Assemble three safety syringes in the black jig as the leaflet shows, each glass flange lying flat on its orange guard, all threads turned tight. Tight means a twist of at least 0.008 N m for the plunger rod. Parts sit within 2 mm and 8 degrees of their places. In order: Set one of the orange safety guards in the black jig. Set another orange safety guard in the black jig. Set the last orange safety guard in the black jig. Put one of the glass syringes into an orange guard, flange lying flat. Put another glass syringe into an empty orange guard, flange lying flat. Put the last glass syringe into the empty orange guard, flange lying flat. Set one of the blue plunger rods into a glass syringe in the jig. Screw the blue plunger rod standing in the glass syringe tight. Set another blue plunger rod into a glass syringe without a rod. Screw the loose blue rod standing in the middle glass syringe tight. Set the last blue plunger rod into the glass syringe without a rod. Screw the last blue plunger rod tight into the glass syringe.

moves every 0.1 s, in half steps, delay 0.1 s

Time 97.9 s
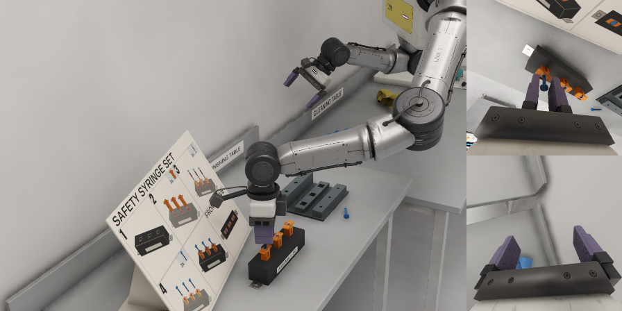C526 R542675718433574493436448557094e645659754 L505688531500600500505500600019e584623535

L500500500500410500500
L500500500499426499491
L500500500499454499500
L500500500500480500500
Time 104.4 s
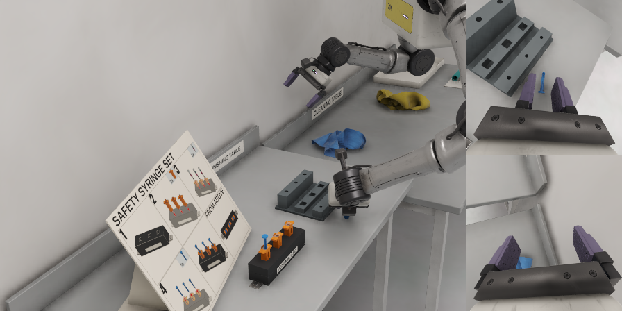C526 R542675718433574493436448557094e646659754 L560700588509564576599500488030e617623526

L500526500
L500530500
L500524500
L501518499500502500500
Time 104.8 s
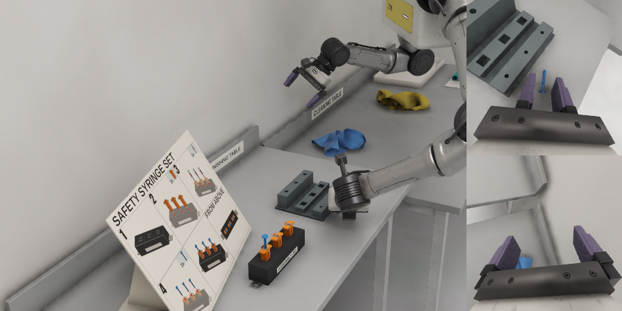C526 R542675718433574493436448557094e646659754 L560704588509564576599500488030e617626528

L500512500
L500504500500500500500
L500500500
hold
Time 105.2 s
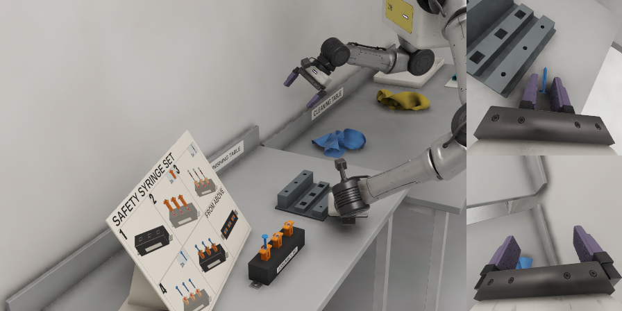C526 R542675718433574493436448557094e646659754 L560707588510564576599500488024e616628529

L500500500500500500486
hold
hold
hold
hold
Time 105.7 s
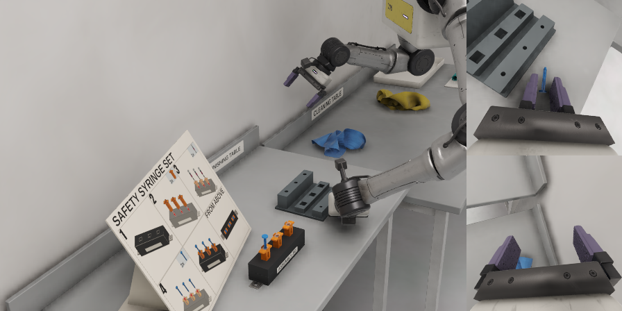C526 R542675718433574493436448557094e646659754 L560707588509564576599500488020e616628529

hold
hold
L500500500500500500496
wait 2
L489480491496500501500
L476458481489500503500
